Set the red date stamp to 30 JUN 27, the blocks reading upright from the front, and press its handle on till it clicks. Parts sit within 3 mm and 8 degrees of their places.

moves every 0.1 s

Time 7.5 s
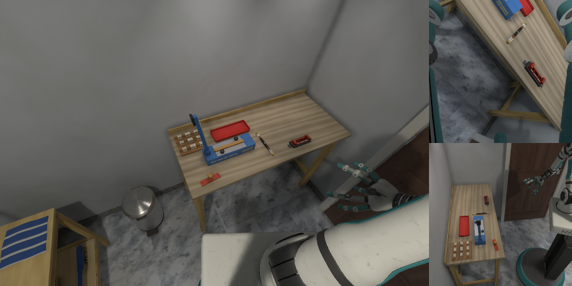C551 R626667333454558567586512549158t500410647i585472647m553573647r447573647l415472647e599547274

R499499500
B502498502
B508495507
B517489514
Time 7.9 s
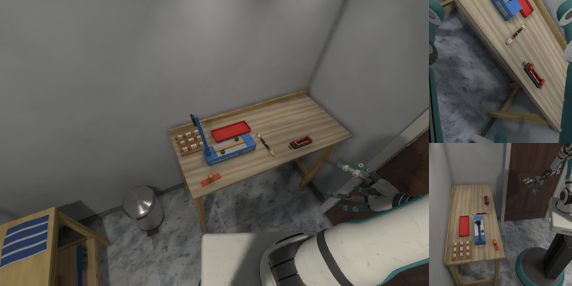C551 R626666333454558567586512549158t500410647i585472647m553573647r447573647l415472647e600546275

B527484520
B535479527
B541475532
B546471537
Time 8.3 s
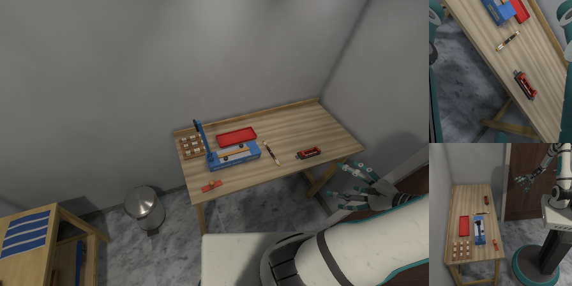C551 R626667333454558567586512549158t500410647i585472647m553573647r447573647l415472647e598546272

B551469541
R500500500 B555468544
B557467545
B557466545
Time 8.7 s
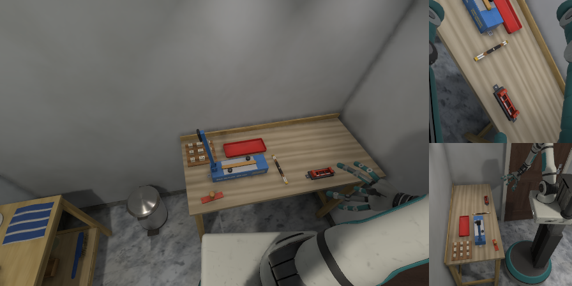C551 R626667333454558567586512549158t500410647i585472647m553573647r447573647l415472647e598547271

B556467544
B553469542
B549471539
B544473536
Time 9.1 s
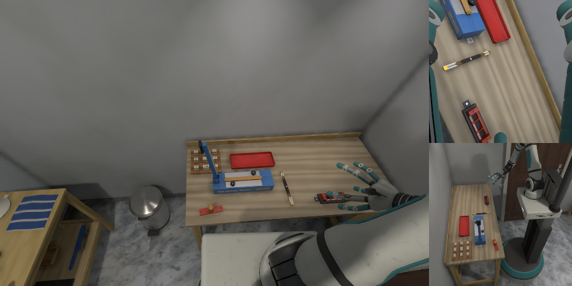C551 R626667333454558567586512549158t500410647i585472647m553573647r447573647l415472647e598546271

B538477531
B531481525
B523486518
B514491512
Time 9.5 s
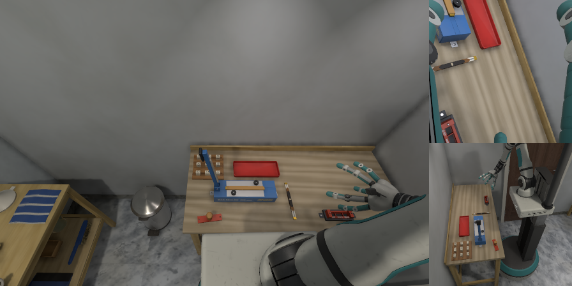C551 R625667332454558567586512549158t500410647i585472647m553573647r447573647l415472647e598546272

hold
hold
hold
hold
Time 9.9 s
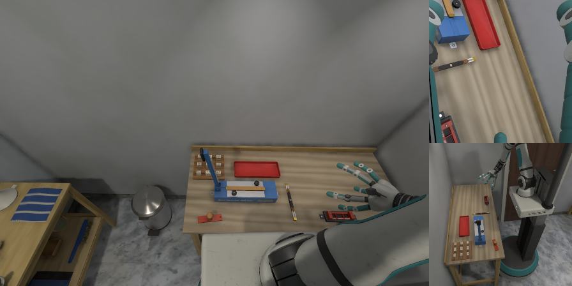C551 R626666333454558567586512549158t500410647i585472647m553573647r447573647l415472647e599546275

hold
hold
hold
hold
hold
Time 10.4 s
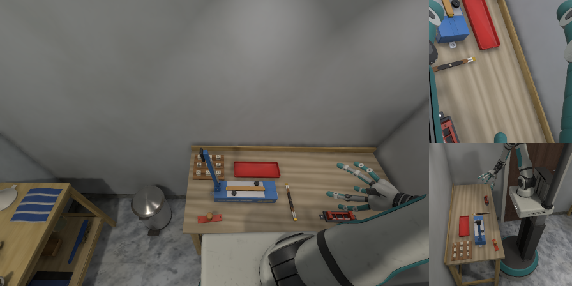C551 R626667333454558567586512549158t500410647i585472647m553573647r447573647l415472647e599547274

Ri505499498l495499498
Ri513496493l487496493
Ri519494489l481494489
Ri518494489l482494489
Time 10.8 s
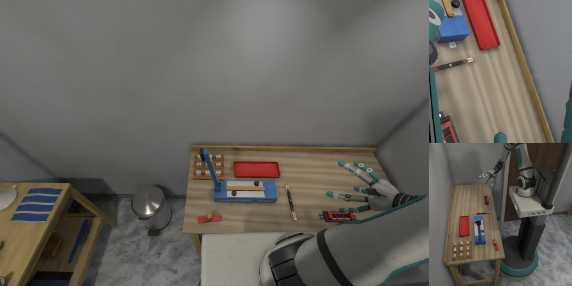C551 R626667333454558567586512549158t500410647i600468639m553573647r447573647l400468639e599547274

Ri512496491l488496491
Ri509497492l491497492
hold
Ri504499497l496499497
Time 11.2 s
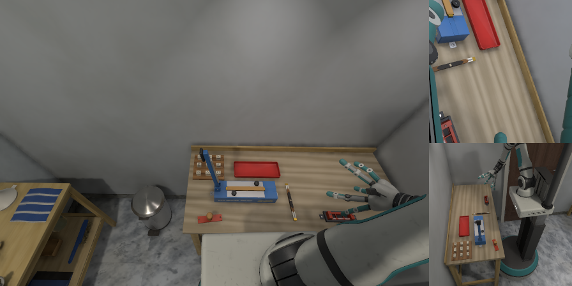C551 R626667333454558567586512549158t500410647i608465634m553573647r447573647l392465634e599547274

R498500501t500502500i505498495m499499500r501499500l495498495
R494501506500498500500t500505500m497496500r503496500
R489502512500495500500t500508500m495493500r505493500
R483504518500493501500t500510500m494492500r506492500
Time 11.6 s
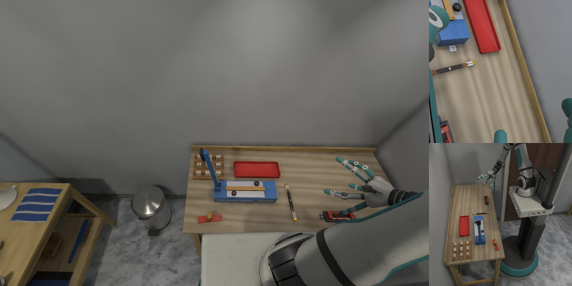C551 R623667337451558565584512553149t500417647i612463629m548567647r452567647l388463629e599547276

R477505524500491501500t500510500m494492500r506492500
R471507530500489501500t500508500m494492500r506492500
R467507534499487500500t500506500m494491500r506491500
R464508536498485500500t500505500m494491500r506491500
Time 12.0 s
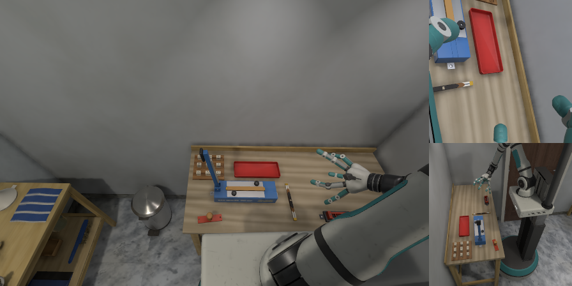C551 R610671349440558555573514567125t500428647i613463629m541556647r459556647l387463629e599549286

R463508536498484499500t500506500m494491500r506491500
R461509535496484497500t500507500m494491500r506491500
R461509535494484496500t500508500m493491500r507491500
R460508534493484495500t500508500m493491500r507491500
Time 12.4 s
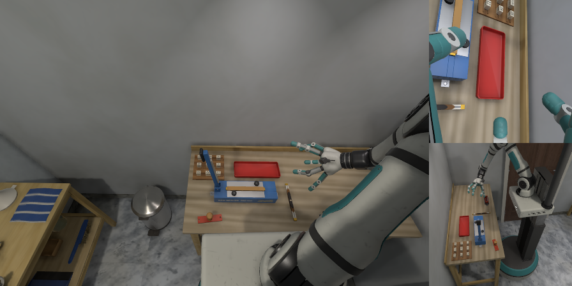C551 R595675362432563537558516580105t500435647i613463629m534547647r466547647l387463629e594552299

R459509533492485493500t500508500m493491500r507491500
R457508531492485491500t500508500m493491500r507491500
R456509530492486490500t500508500m493491500r507491500
R456509528493487489500t500509500m493490500r507490500
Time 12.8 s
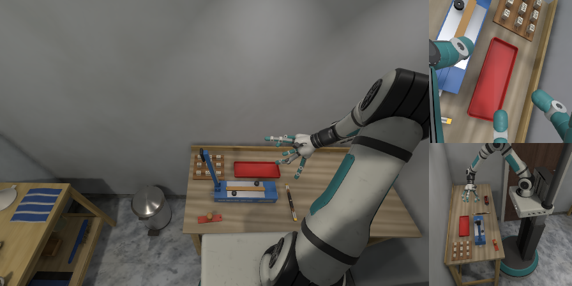C551 R577679375435575513541520589080t500445647i613463629m526536647r474536647l387463629e583555311

R456510527494487487500t500510500m493490500r507490500
R454510525495488486500t500510500m493490500r507490500
R453510524495490486500t500511499m493490499r507490499
R453510522497491486500t500511499m496495499r504495499
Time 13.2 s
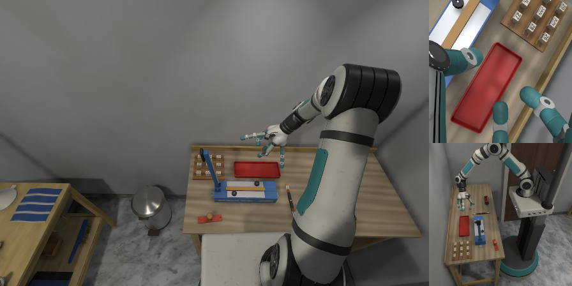C551 R556685387453588494528522594049t500460647i613463629m517523647r483523647l387463629e569557320

R452511520498491486500t500511500m496495500r504495500
R451511517500492486500t500511500m497496500r503496500
R451512516501493486500t500511500
R450512513502493487500t500505498i499500501m497495498r503495498l501500501
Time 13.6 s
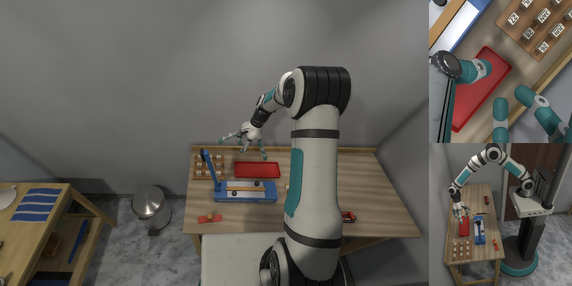C551 R536691395473596489521517596033t500474646i613463629m514519647r486519647l387463629e554560326

R450513511503494488500t500517491i496501503m490486491r510486491l504501503
R450512508504494490500t500502500i501500500m500500501r500500501l499500500
R450513505505494491500t500502500i500501500m499498500r501498500l500501500
R450514504505494492500t500510495i497501503m495493495r505493495l503501503
